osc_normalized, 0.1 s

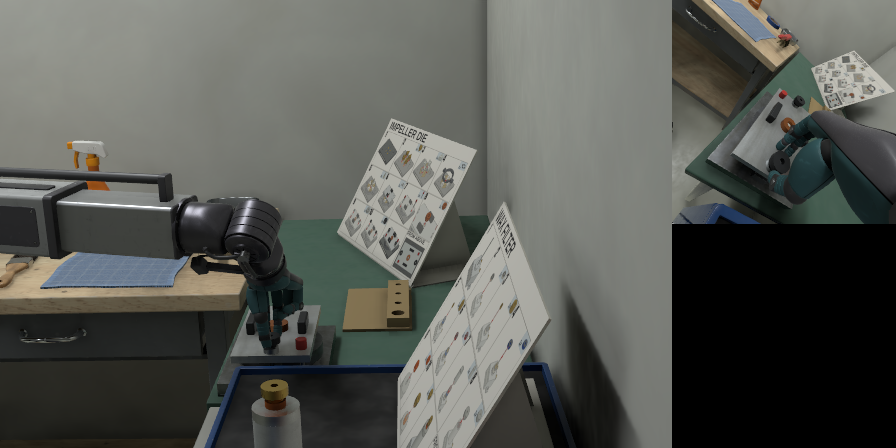R 515 -414 992, 1 -2 -100, 64 77 -1, 30, tips 15 25 122, 24 71 123, 6 70 123, -9 31 78, -18 32 69. Base. Camera -135 -1651 1573, 51 81 -28, 84 -54 -4

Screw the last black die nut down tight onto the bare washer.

[0.002, -0.003, 0.000, -0.003, 0.001, 0.308, 0.34, 0.000, 0.000, 0.000, 0.000, 0.000, 0.000, 0.000, 0.000, 0.000, 0.000, 0.007, 0.003, 0.000, 0.000, 0.000, 0.000, 0.000, 0.000]
